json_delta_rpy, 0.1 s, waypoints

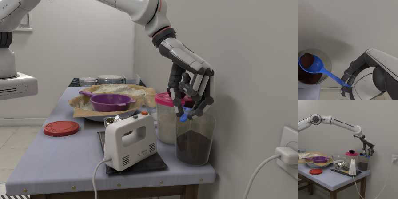R 261 -820 197, -12 -3 -99, 40 -92 -2, 10, tips 21 48 177, 33 79 178, 9 80 178, -14 61 80, -31 59 73. Camera -296 -1159 395, 73 63 -26, 66 -75 5

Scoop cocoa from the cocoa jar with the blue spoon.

{"arm": {"position": {"x": -8.5, "y": 73.2, "z": 14.7}, "rotation": {"roll": 5.8, "pitch": -3.1, "yaw": -2.7}, "grip": 0.00, "thumb": {"thumb_x": 2.5, "thumb_y": 15.0, "thumb_z": -4.6}, "index": {"index_x": -1.6, "index_y": -8.2, "index_z": -2.9}, "middle": {"middle_x": -0.3, "middle_y": -5.4, "middle_z": -2.2}, "ring": {"ring_x": -0.5, "ring_y": -0.2, "ring_z": -0.7}, "little": {"little_x": 0.5, "little_y": -0.1, "little_z": 0.0}}}
